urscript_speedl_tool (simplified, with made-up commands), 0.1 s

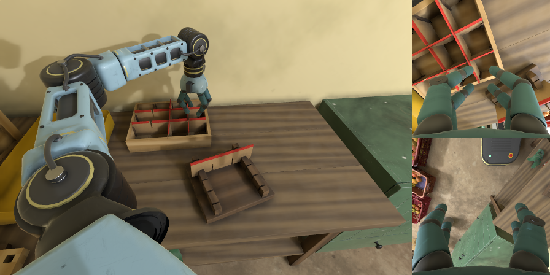R 422 242 -13, 0 100 0, -66 0 75, 112, tips 19 -66 131, 19 66 131, -19 66 131, -19 -66 131. L -41 420 563, -2 100 1, 95 2 -32, 26, tips 19 21 131, 19 -21 131, -19 -21 131, -19 20 131. Head 49 45. Camera 1365, 0 71 71, 100 0 0

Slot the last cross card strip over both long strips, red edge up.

right: speedl(in_tool([0.000, 0.000, 0.000, 0.00, 0.00, 0.00]), a=5)
right: rq_move(0)
right: set_thumb([0.000, 0.000, 0.000])
right: set_index([0.000, 0.000, 0.000])
right: set_middle([0.000, 0.000, 0.000])
right: set_ring([0.000, 0.000, 0.000])
left: speedl(in_tool([-0.089, 0.129, -0.003, 0.01, 0.00, 0.69]), a=5)
left: rq_move(197)
left: set_thumb([0.000, 0.000, 0.000])
left: set_index([0.000, 0.000, 0.000])
left: set_middle([0.000, 0.000, 0.000])
left: set_ring([0.000, 0.000, 0.000])
set_head([0.00, 0.00])
